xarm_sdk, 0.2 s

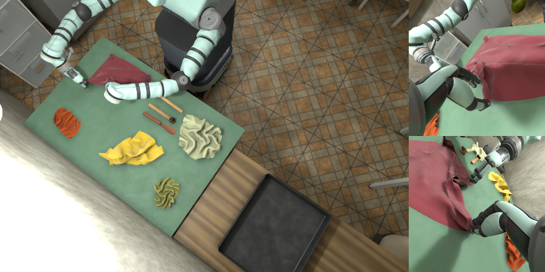R 719 -158 26, 0 0 -100, 21 98 0, 0, tips 9 35 105, 18 37 104, 5 44 106. L 669 9 38, 0 0 -100, 17 99 0, 40, tips 13 -13 104, 17 -66 105, 3 -66 106. Base. Camera 847 667 1245, -20 -15 -97, -57 82 -1
right.set_servo_cartesian([719.3, -158.0, 26.0, 180.0, 0.1, 168.0])
right.set_gripper_position(0)
right.move_thumb(9.1, 34.6, 104.7)
right.move_index(17.9, 37.4, 103.8)
right.move_middle(4.6, 44.4, 105.6)
left.set_servo_cartesian([668.7, 9.2, 37.7, 179.9, -0.1, 170.1])
left.set_gripper_position(424)
left.move_thumb(12.6, -13.1, 104.4)
left.move_index(17.5, -65.8, 105.5)
left.move_middle(3.2, -65.9, 105.5)
base.move(0.0, 0.0, 0.0)

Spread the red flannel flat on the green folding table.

right.set_servo_cartesian([719.5, -158.0, 25.8, 180.0, 0.1, 168.0])
right.move_thumb(17.3, 70.3, 83.8)
right.move_index(14.1, 17.9, 91.8)
right.move_middle(4.1, 30.6, 98.2)
left.set_servo_cartesian([668.7, 9.9, 37.9, 180.0, -0.2, 170.2])
left.set_gripper_position(425)
left.move_thumb(12.6, -12.7, 104.5)
left.move_index(17.4, -65.3, 105.6)
left.move_middle(3.2, -65.1, 105.0)
